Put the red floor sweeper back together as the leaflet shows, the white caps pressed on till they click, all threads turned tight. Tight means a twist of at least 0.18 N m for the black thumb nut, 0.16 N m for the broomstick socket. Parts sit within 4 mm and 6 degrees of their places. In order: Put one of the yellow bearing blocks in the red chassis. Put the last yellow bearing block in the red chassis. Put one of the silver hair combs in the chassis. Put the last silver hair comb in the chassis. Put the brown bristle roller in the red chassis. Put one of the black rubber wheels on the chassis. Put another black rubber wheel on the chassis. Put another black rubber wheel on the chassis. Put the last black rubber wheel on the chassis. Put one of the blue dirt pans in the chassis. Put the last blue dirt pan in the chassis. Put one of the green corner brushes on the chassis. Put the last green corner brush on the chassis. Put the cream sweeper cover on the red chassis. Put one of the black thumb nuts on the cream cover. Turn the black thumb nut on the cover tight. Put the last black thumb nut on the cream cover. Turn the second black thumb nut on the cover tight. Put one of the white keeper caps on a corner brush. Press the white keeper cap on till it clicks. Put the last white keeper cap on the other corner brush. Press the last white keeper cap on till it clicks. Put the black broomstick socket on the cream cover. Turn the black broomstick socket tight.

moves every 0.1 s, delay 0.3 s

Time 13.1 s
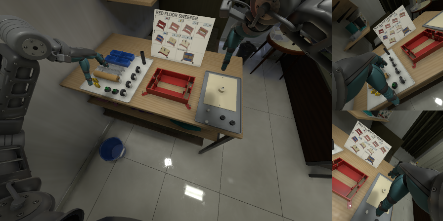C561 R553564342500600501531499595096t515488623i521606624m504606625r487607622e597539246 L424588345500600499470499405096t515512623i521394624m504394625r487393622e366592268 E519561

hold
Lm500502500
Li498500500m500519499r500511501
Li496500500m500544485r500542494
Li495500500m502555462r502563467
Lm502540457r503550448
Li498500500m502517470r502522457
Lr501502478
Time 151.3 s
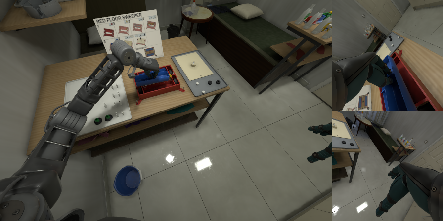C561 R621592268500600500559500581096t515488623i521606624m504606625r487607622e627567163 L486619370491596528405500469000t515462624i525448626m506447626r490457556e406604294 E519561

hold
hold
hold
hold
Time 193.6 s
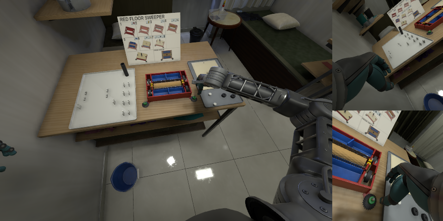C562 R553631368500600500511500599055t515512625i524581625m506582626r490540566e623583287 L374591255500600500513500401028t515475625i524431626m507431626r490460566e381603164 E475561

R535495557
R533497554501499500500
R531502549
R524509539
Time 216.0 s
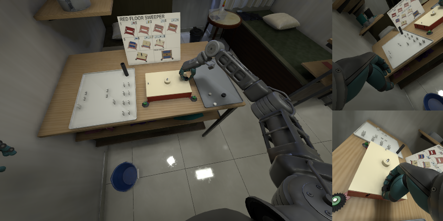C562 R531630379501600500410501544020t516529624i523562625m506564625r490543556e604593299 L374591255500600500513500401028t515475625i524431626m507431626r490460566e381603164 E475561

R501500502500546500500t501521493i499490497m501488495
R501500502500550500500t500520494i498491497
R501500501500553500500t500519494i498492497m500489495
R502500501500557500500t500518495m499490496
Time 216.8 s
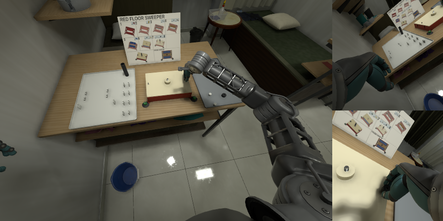C562 R531630380499600500522500598020t516528624i524562625m506564625r490543556e595597301 L374591255499600500513500401028t515475625i524431626m507431626r490460566e381603164 E475561

R502500499500515499500t500512497i499496499
Rt501514496i499495499m499492497
Rt501520494i498492498m499489496
R501500500500500500500t501522493i498491497
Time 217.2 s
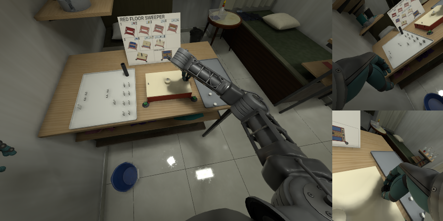C562 R531630380500600500577500564021t515528624i524562625m507564625r490543556e580599305 L374591255499600500513500401028t515475625i524431626m507431626r490460566e381603164 E475561

hold
Rm500489495
hold
Rt500519494i499493497m500491496
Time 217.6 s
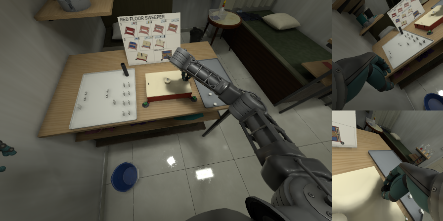C562 R531630380500600501578500563020t516528624i523562625m506563625r490543556e580599305 L374591255499600500513500401028t515475625i524431626m507431626r490460566e381603164 E475561

Rt500508498i500497499m499496499
Rt500499500i500501500m499501500
Rt500497500i500503500m500503500
Rt500496500i499505500m500505500
Rt499496500i500507500m500506500r500499504
Rr500498506
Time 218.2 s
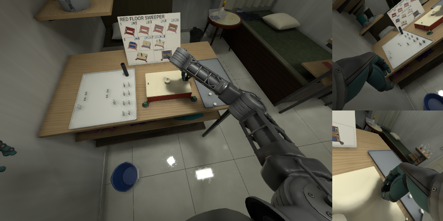C562 R531630380500600501578500563024t516525625i524564625m506565625r490543556e580598305 L374591255500600500513500401028t515475625i524431626m507431626r490460566e381603164 E475561

Rt499499500r500498507
R499500500500498500500t499501500r500499505
R499500499500480500500r500499504
R500501499499457500500t500501500
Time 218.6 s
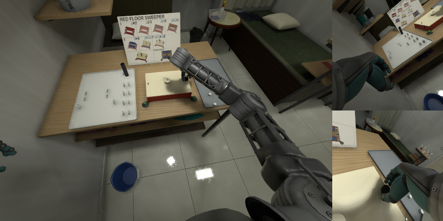C562 R531630380500600501578500563034t515522624i524570625m506571625r490541562e580598305 L374591255500600500513500401028t515475625i524431626m507431626r490460566e381603164 E475561

R502501498499442500500
R502500499500439500500e553490483
R500499499501441501500
R499498500500443502500
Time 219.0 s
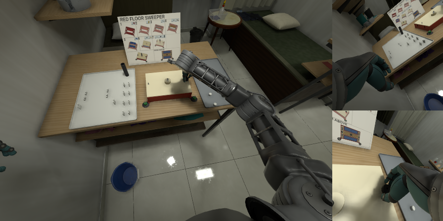C562 R531631380501600499528500596033t515523624i524570625m506571625r490540566e593598301 L374591254500600500513500401028t515475625i524431626m507431626r490460566e382603164 E475561

R499499500500447502500e523487492
R500499501500451501500
R500499501501454501500
R500499501500454501500
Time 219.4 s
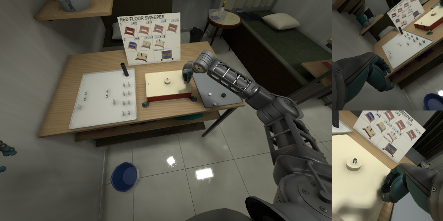C562 R531631379501600499460501591033t515523624i524570625m506571625r490540566e607594296 L374591254500600500513500401028t515475625i524431626m507431626r490460566e381603164 E475561

R500499500500454501500
R500499500500454501500t500505500i500496500m500496500
R500500501500451501500
R499500500500449500500t500505500m500496500
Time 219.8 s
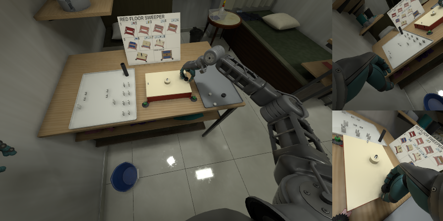C562 R531631379501600500412501548033t515523624i524570625m506571625r490540566e605593298 L374591255500600500513500401028t515475625i524431626m507431626r490460566e381603164 E475561

R498499500500463500500t500505500i500501500
R499499500501485500500t500504499i500499500
R502501500501514499500t501518494i499493498m500493497r500501498
R501501500500538499500t502530488i498486496m500488495r500500497
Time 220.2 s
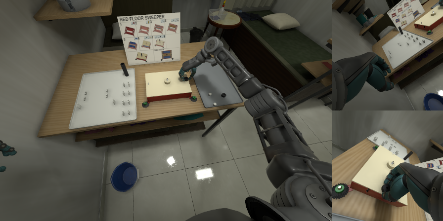C562 R531630380499600499401499486026t516527625i524567625m506566625r490540566e589591306 L374591255499600500513500401028t515475625i524431626m507431626r490460566e381603164 E475561

R500501500500549500500t503530488i498487496m499486494r500500497e546504480
R500500500500548500500t502523491i498490497m499488495r500500497
R500500500500546500500t503527489i498488496m500486494r500500497
R499500501500546500500t504530487i498486496m500485494r500500497e517502489
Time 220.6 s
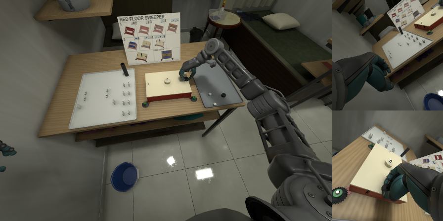C562 R531631379500600499403501526020t515531624i524565624m506566624r490540563e600593300 L374591254500600500513500401028t515475625i524431626m507431626r490460566e381603164 E475561

R499500501500546500500r500501497
R500500501500546500500r500501497
R500500501500549500500t503529488m500486494
R500500501500552500500t503526489i498488496m500487495r500501498
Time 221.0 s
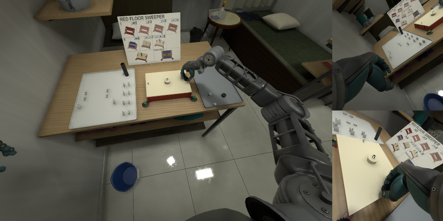C562 R531631379500600500439501579019t516531624i524565625m506565624r490541559e608593296 L374591254500600500513500401028t515475625i524431626m507431626r490460566e381603164 E475561

R500500501500556500500t503525490m500488495
R500500501500560499500t502524490i498489496r500501499
R501500502500562499500t502524491i498490497m500489496r500501499e448507518
R501500501500560499500t502524491
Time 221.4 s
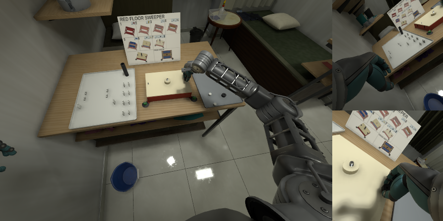C562 R531631379499600500517500599020t516531624i524565625m506565624r490542556e601596299 L374591255499600500513500401028t515475625i524431626m507431626r490460566e381603164 E475561

R501500500500542499500t503525491
R501500500500519499500t503523492
Rt503520493i499492497m499490496
Rt502516495i499494498m500492497
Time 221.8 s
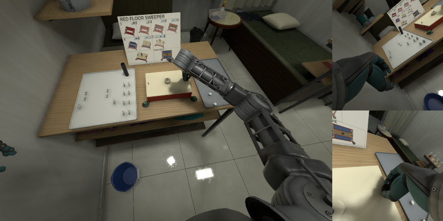C562 R531630380500600500575500566020t515530624i523565625m506565625r490543556e581598305 L374591255499600500513500401028t515475625i524431626m507431626r490460566e381603164 E475561

Rt501515495m500493497
Rt500506498i500497499m500497499
Rt500499500i500501500m500501500
Rt500498500i500503500m500503500
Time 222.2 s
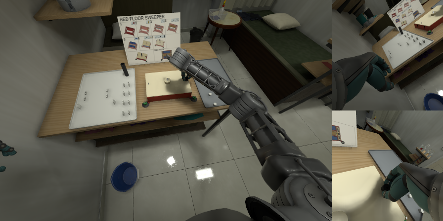C562 R531630380500600500577500564021t516529624i523565624m506565625r490543556e580598305 L374591255500600500513500401028t515475625i524431626m507431626r490460566e381603164 E475561

Rt500496500i500505500m500505500
hold
Ri500501500m500501500
Rt500498500r500499503
R500500500500498500500i500500501m500500501r500498506
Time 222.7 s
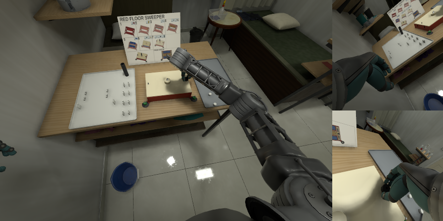C562 R531630380500600500577500564030t516525624i524569624m506570625r490543556e580598305 L374591255500600500513500401028t515475625i524431626m507431626r490460566e381603164 E475561

R500500500500480500500t499498501i500501501r500497507
R501500500500458500500m500501500r500499506e543496490
R502501499500443500500i500501500r500500504
R501500499500439501500r500500503
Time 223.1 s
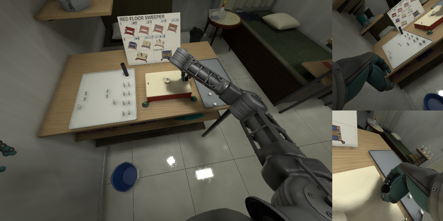C562 R531630380500600500570500571032t516523624i524570625m506570625r490541561e583598304 L374591255499600500513500401028t515475625i524431626m507431626r490460566e381603164 E475561

R499500499500440501500
R499499500500443501500e534486487
R500499500500447501500
R501499501500451501500
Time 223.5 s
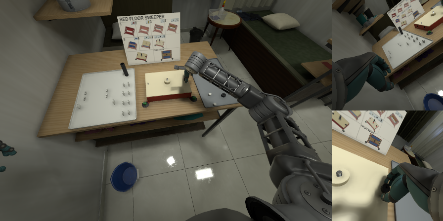C562 R531631380501600500496500600034t515522625i524571625m506571625r490540566e602595298 L374591255500600500513500401028t515475625i524431626m507431626r490460566e381603164 E475561

R500499501500454502500
R499499501500455502500
R499499501500455501500
R499500500500453500500t500507499i500495500m500496500
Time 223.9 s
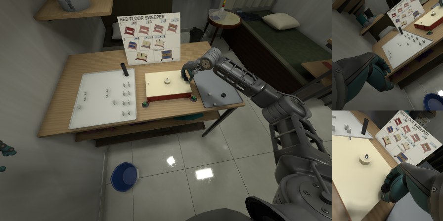C562 R531631379501600499432501573034t515522625i524571625m506571625r490540566e608592296 L374591255500600500513500401028t515475625i524431626m507431626r490460566e381603164 E475561

R500500500501451500500
R500500500501449501500i500495500m500496500
R499500500500463501500t500504500m500496500
R499500500500485500500i500501500m500501500
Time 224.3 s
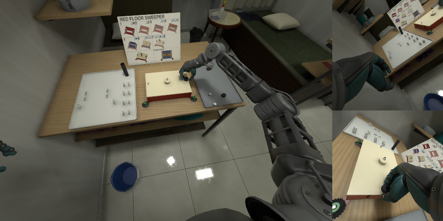C562 R531631380500600500401500516026t515527624i524567625m506568625r490540566e598593302 L374591255500600500513500401028t515475625i524431626m507431626r490460566e381603164 E475561

R501501500500514499500t500509498i499496499m500497499r500500499e517501494
R501501500500537498500t501522492i498489497m500491496r500500497
R501501500500548499500t503533486i498483495m499485494
R500500500501549500500t504530487i498484494r500500497
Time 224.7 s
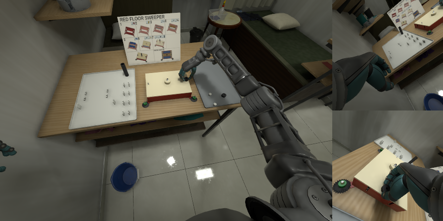C562 R531630380499600500400499492023t516528625i524566625m506566625r490540566e591591305 L374591255499600500513500401028t515475625i524431626m507431626r490460566e381603164 E475561

R500500500501547501500i498483494m500485494r500500497
R500500500500546501500t504528489i497484495
R500500500500545500500t504527489i497485495m500487495r500500497
R499500500499546500500t504525490i497486495m499487495
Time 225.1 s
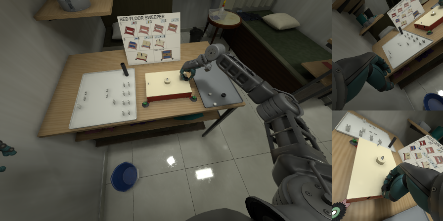C562 R531631380500600500422500562019t515531624i525564625m506565624r490540561e606592297 L374591255500600500513500401028t515475625i524431626m507431626r490460566e381603164 E475561

R500500500500549500500t504523492i498487496m499489496r500501497
R500500501500552500500t504520493i498489496m500490496
R500501501500556500500t503519494i498489497r500501498
R500501501500560500500m500491497r500501499
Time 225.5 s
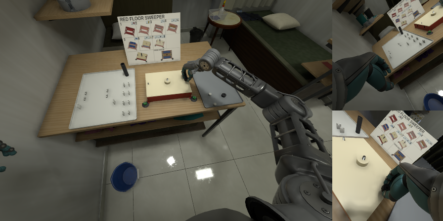C562 R531631379500600500468500595019t515530624i524564625m506565625r490540559e607592297 L374591255500600500513500401028t515475625i524431626m507431626r490460566e381603164 E475561

R500501501500562499500t502519494i498490497r500501499
R500501501499560499500t502517495i498492498m499493498r500501499
R500500500500542499500t501507498i499497499m500497499
R501500500500519499500t501500500i500501500m500501500r500499501
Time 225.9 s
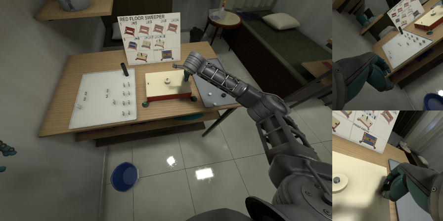C562 R531631380499600500548500588020t515529624i524563625m507564625r490542557e591597303 L374591255499600500513500401028t515475625i524431626m507431626r490460566e381603164 E475561

Rt501497500i501503500m501503500r500499501
Rt501496500i500505500m500505500
R500501500t500495500i500506500m500506500r500499503
Ri500504500m500503500r500499505
